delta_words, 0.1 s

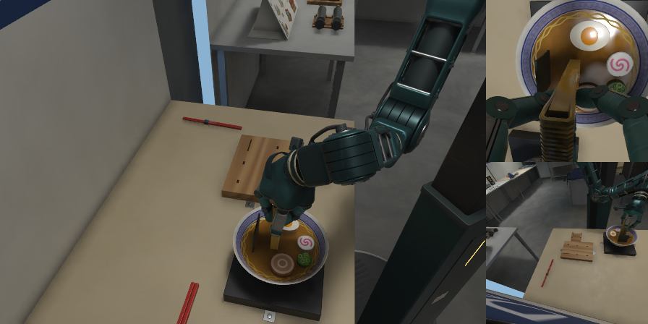R 53 543 410, -13 99 6, 73 14 -67, 13, tips 0 -14 152, 15 8 152, -11 6 151. Base. Camera 729, -1 69 73, 100 2 0

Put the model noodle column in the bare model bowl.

R down 5 close 13t500516492i480489488m518490489 B500500500
